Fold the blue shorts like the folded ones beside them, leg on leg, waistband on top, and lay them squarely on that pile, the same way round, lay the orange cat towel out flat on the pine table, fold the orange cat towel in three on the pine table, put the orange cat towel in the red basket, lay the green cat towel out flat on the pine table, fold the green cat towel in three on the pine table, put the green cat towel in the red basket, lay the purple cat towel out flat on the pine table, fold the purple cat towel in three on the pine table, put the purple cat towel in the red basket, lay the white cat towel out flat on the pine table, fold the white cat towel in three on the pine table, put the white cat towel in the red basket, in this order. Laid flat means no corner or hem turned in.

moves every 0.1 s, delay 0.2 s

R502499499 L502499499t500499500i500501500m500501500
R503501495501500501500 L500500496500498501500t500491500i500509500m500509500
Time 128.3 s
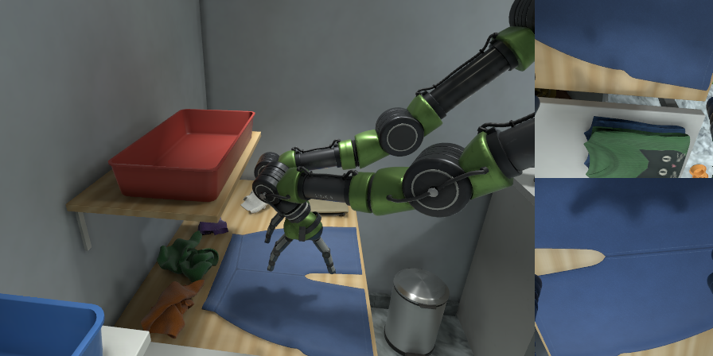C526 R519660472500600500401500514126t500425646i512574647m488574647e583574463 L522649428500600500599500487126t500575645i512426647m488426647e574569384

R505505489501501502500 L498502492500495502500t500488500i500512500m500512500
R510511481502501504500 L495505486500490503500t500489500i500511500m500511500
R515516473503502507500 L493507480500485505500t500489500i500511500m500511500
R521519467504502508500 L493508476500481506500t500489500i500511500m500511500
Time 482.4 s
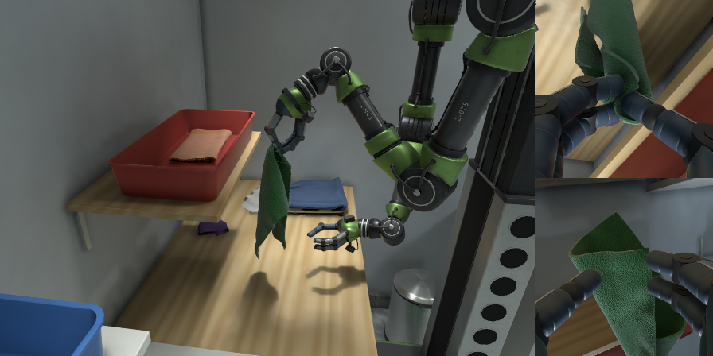C526 R538669483405513472528496404035t500474645i512525646m488525647e621595531 L509586469471596505410474465000t500507641i512492644m488492643e590593429

hold
hold
R500499499500501500500 L501499499501499500500
R500498497500503499500 L501499499502497500500
R499496495500505499500 L501500499503495501500
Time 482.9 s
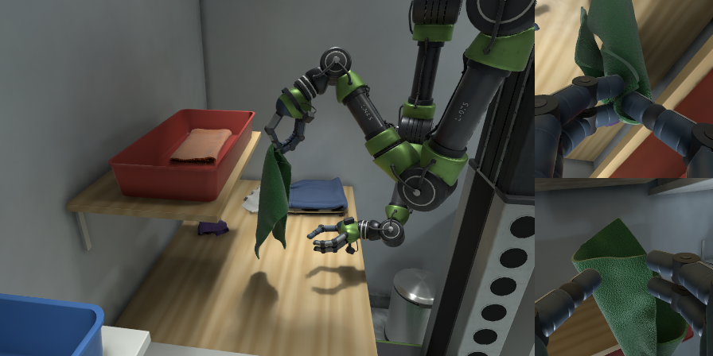C526 R538670483405514473527497404035t500474645i512525646m488525647e620595530 L509586469471596505410474465000t500507641i512492644m488492643e590593429

R499494494500506498500 L501500500504493501500
R498494493500507497500 L501501499505493501500m500518491
R498494493500507497500 L501500499506492502500
R498494493500507497500 L501500499506492502500
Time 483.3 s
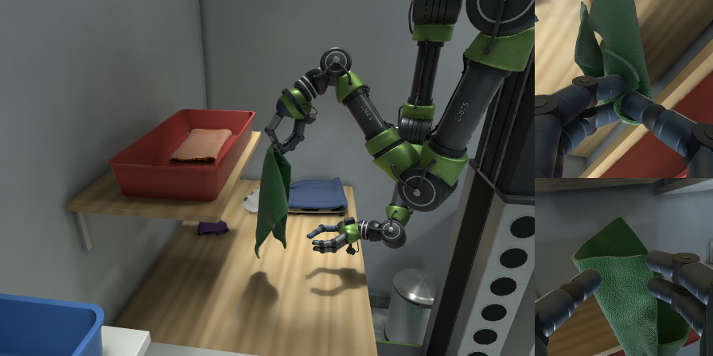C526 R537669482404515478521496402035t500474645i512525646m488525647e619595529 L509586469470595507412475459000t500507641i512492644m488492644e590593429

R498493493500507497500 L501500500506492502500
R498493494500507497500 L501500500506492501500t500479488
R499494493500507497500 L501500500506492501500
R499494494500507498500 L501500499506492501500
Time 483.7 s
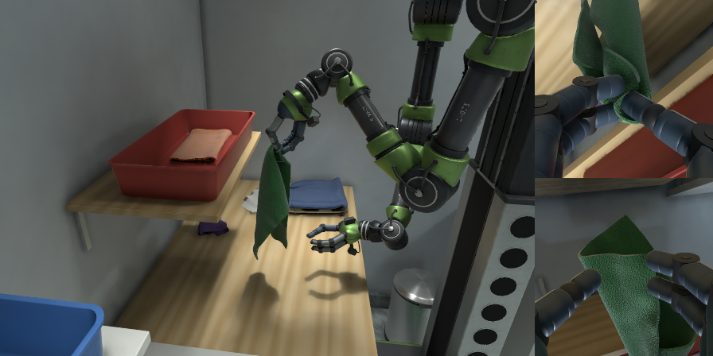C526 R536667480403519486513495401035t500474645i512525646m488525647e618595526 L509586469467594510417477449000t500507641i512492644m488492644e590593428

R499494493500507497500 L501501499506492502500
R498494494500507497500 L501501499506491502500
R498494493500507497500 L501501500506491502500
R498494494501508498500 L501500500505492501500
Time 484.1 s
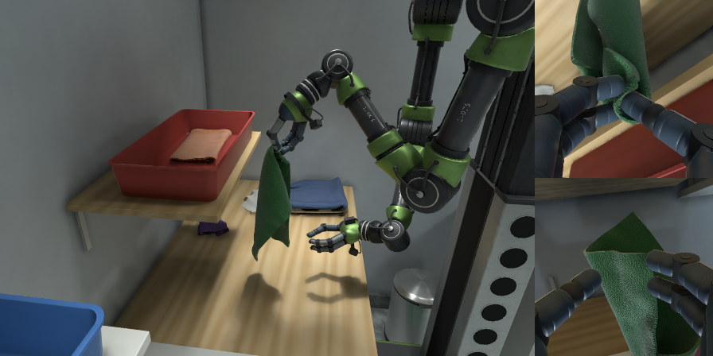C526 R536665478403523495504495400035t500474645i512525646m488525647e617595522 L508587469464592514424480439000t500507641i512492644m488492644e591593427

R498493493500508498500 L501500500505492501500
R498494493500507497500 L501500500506492501500
R498494494500507497500 L501501500506492502500
R497494494500507497500 L501501500506492502500
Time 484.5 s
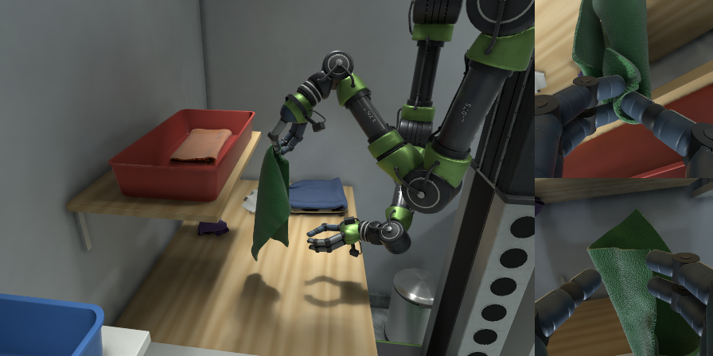C526 R535663476403525503496496400035t500474645i512525646m488525647e615595519 L508587469462591516429483431000t500506641i512492644m488492644e591593427

R498494494500507497500 L501500500506492501500
R498494494500507498500 L501500500505492501500
R498494495500506498500 L501500500505493501500
R499496496501505498500 L501500500504495501500
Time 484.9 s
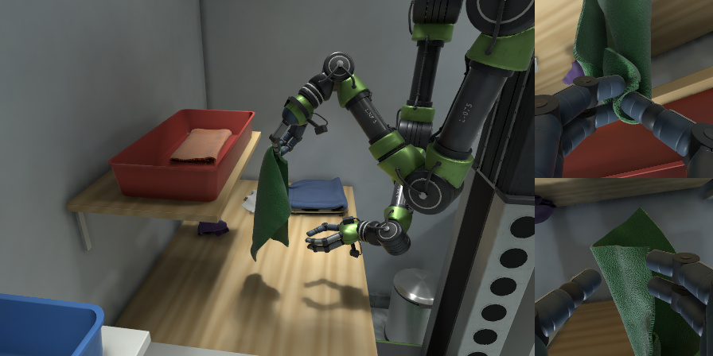C526 R534661474405529511487496401035t500474645i512525646m488525647e613594515 L508587469459589519436487424000t500506641i512492644m488491644e592594427

R499497497 L501500500503496501500
R500498498500502499500
R501499500500501500500
hold
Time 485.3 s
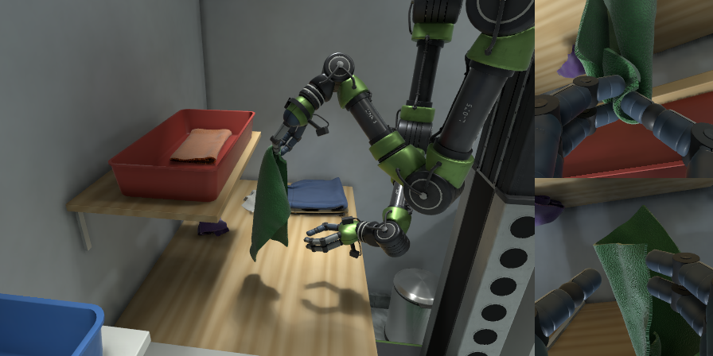C526 R533660473406531516482497402035t500474645i512525646m488525647e611593511 L508588469456588520442490419000t500506641i512492644m488491644e592594426

hold
R501499500
hold
hold
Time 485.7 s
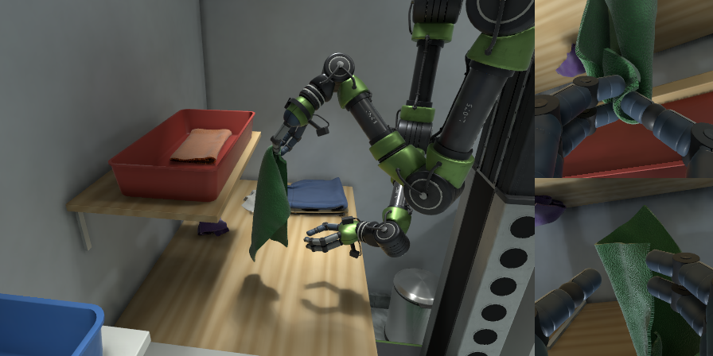C526 R533660473406531517481497402035t500474645i512525646m488525647e611593511 L508588469456588520442490419000t500506641i512492644m488491644e592594426

hold
hold
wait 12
R498498498500501500500t500495500i500505500m500505500
R494496496500502500500
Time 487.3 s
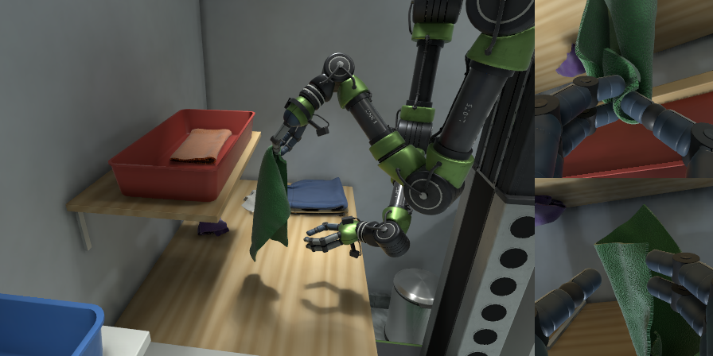C526 R533660473406531517481497402035t500474645i512525646m488525647e611593511 L508588469456588520442490419000t500506641i512492644m488491644e592594426

R488494494500503500500t500496500m500504500
R483493493500504499500
R480493494499505499500
R478494495499505499500
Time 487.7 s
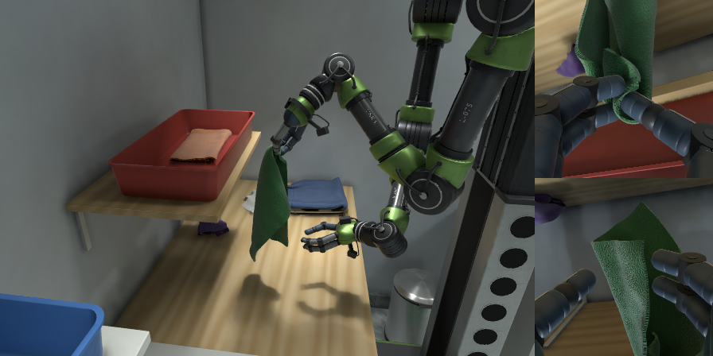C526 R530659471407531519479497402044t500469645i512530646m488530647e610593509 L508588469456588520442489419000t500506641i512492644m488491644e592594426

R478497499499505499500
R478499501500505499500
R478502504500504500500
R479504505500504500500
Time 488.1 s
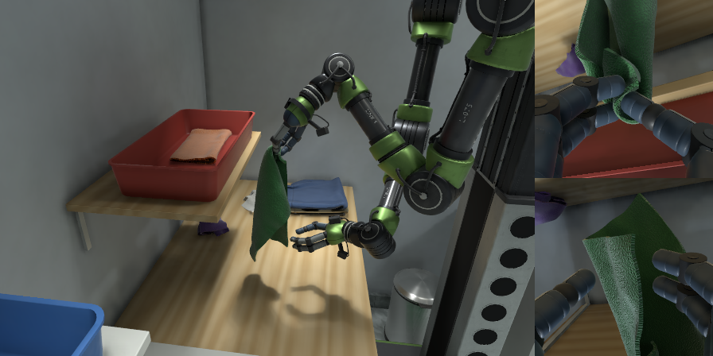C526 R523657470409532524473496404044t500469645i512530646m488530647e605591503 L508588469456588520442490419000t500506641i512492644m488491644e592594426

R481506506
R484506506500502500500
R489506506500502500500
R493505505
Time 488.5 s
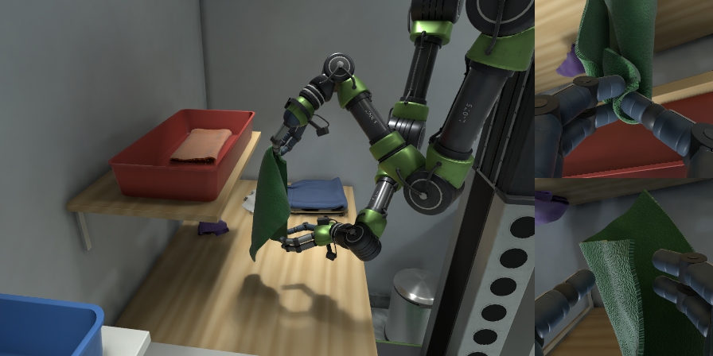C526 R514659472410532528469496405044t500469645i512530646m488530647e598588496 L508588469456588520442490419000t500506641i512492644m488491644e592594426

R496503503
R499501502
hold
hold
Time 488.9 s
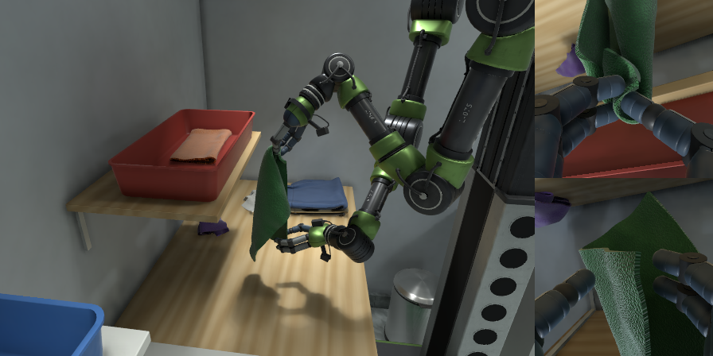C526 R512661473410532529468496405044t500469645i512530646m488530647e595586494 L508588469456588520442490419000t500506641i512492644m488491644e592594426

hold
hold
hold
R501499501
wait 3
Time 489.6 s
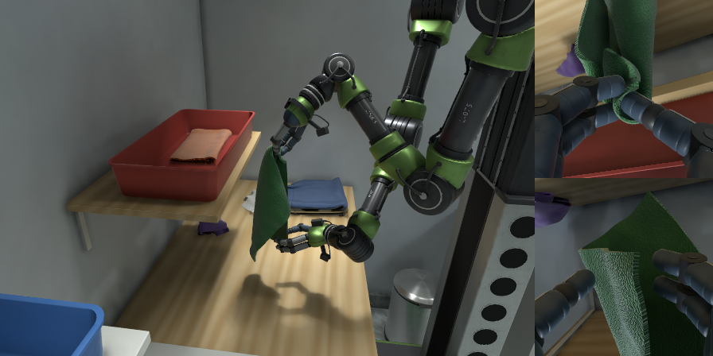C526 R512660473410533529468496405044t500469645i512530646m488530647e595586494 L508588469456588520442490419000t500506641i512492644m488491644e592594426

Rt500504500i500496500m500496500
Rt500505500m500495500
Ri500495500m500495500
Rt500505500i500496500m500495500
Rt500505500i500496500m500495500
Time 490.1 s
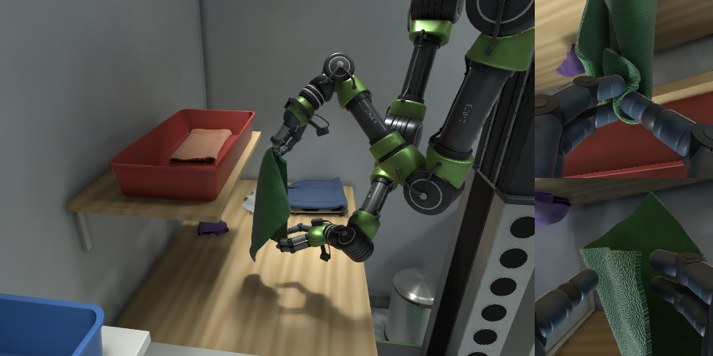C526 R512660473410533529468496405037t500472645i512527646m488527647e595586494 L508588469456588520442490419000t500506641i512492644m488491644e592594426

Rt500505500i500496500m500495500
Rt500505500i500496500m500495500
Rt500505500i500496500m500495500
Rt500505500i500496500m500495500
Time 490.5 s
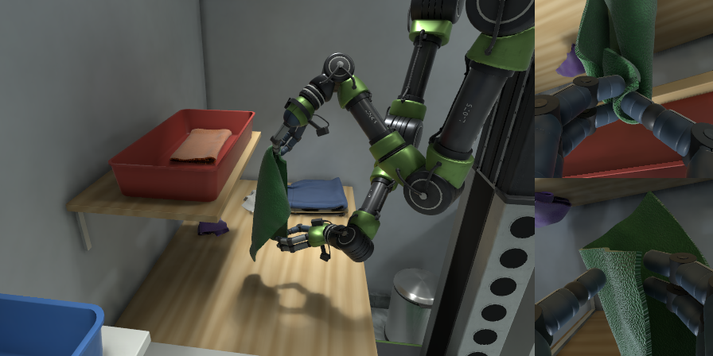C526 R512660473410533529468496405027t500478645i512523646m488521647e596586494 L508588469456588520442490419000t500506641i512492644m488491644e592594426

Rt500505500i500496500m500495500
Rt500505500i500496500m500495500
Rt500505500i500496500m500495500
Rt500505500i500496500m500495500
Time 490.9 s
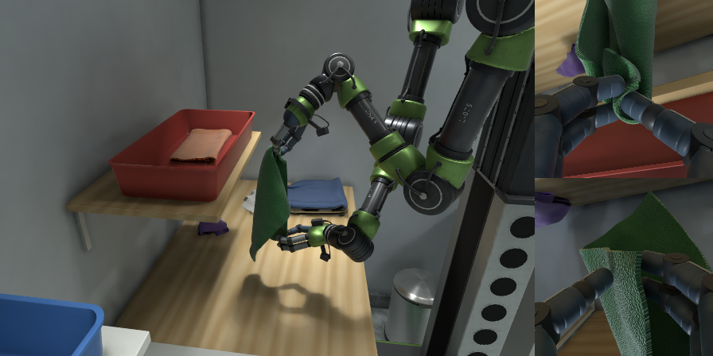C526 R512660473410533529468496405015t500485645i512517646m488515647e595586494 L508588469456588520442490419000t500506641i512492644m488491644e592594426

Rt500505500i500496500m500495500
Rt500505500i500496500m500495500
Rt500505500i500496500m500495500
Rt500505500i500496500m500495500
